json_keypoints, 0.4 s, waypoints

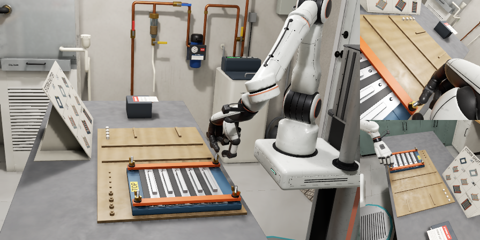R 408 168 85, 0 2 -100, 34 -94 -1, 9, tips 25 45 154, 25 89 156, 9 62 105, -14 57 94, -30 56 84. Base. Camera 796 1361 645, -19 -92 -34, -98 18 5
{"arm": {"points": [407.4, 166.0, 204.5, 403.0, 181.7, 84.7, 412.9, 154.0, 84.3], "thumb": [24.8, 44.6, 154.5], "index": [24.8, 89.0, 156.2], "middle": [9.1, 61.8, 105.0], "ring": [-14.0, 56.9, 93.8], "little": [-30.5, 55.8, 84.2]}, "base": [0.0, 0.0, 0.000]}

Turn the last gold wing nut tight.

{"arm": {"points": [405.5, 144.9, 201.4, 402.3, 158.9, 81.3, 410.1, 130.2, 81.5], "thumb": [25.5, 44.4, 154.7], "index": [24.5, 88.5, 156.0], "middle": [9.0, 62.0, 105.3], "ring": [-14.0, 56.8, 93.7], "little": [-30.2, 55.8, 84.2]}}
